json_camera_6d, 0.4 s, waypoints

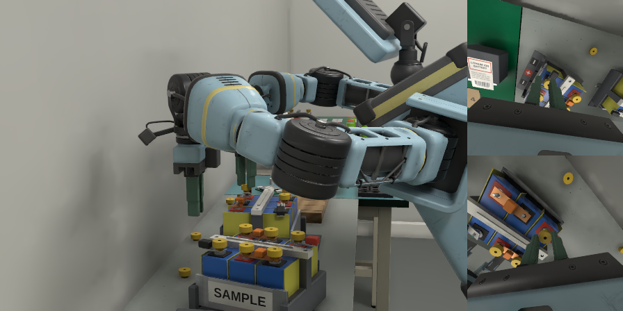R 31 65 1612, 2 98 18, -68 -12 73, 24. L -69 94 1174, 2 98 19, 19 -19 96, 16. Base. Camera 511, -2 -98 -18
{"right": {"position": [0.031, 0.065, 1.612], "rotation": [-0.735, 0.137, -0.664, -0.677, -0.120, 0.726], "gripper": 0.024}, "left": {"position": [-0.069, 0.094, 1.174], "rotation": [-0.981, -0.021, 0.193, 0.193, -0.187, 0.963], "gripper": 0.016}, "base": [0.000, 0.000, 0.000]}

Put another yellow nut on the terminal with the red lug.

{"right": {"position": [0.031, 0.071, 1.612], "rotation": [-0.735, 0.138, -0.663, -0.677, -0.120, 0.726], "gripper": 0.001}, "left": {"position": [-0.068, 0.095, 1.174], "rotation": [-0.981, -0.021, 0.193, 0.193, -0.187, 0.963], "gripper": 0.016}, "base": [0.000, 0.000, 0.000]}
